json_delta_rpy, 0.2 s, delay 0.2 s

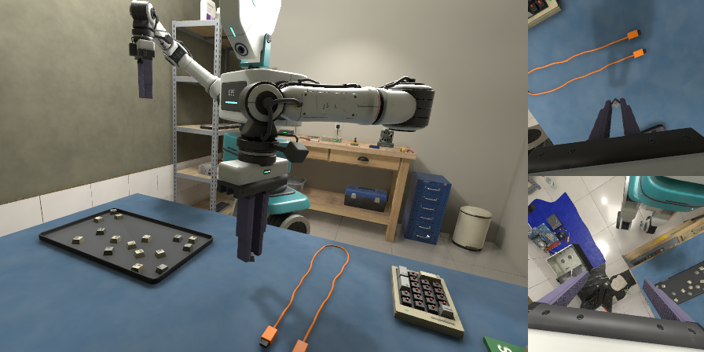R 395 -180 325, 0 0 -100, 0 100 0, 128. L 318 497 63, 0 0 -100, 94 35 0, 20. Camera 536 881 316, -51 -83 -25, -86 51 8

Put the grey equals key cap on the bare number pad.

{"left": {"position": {"x": -39.3, "y": 36.4, "z": -0.7}, "rotation": {"roll": -0.6, "pitch": 0.2, "yaw": -5.1}, "grip": 0.00}}
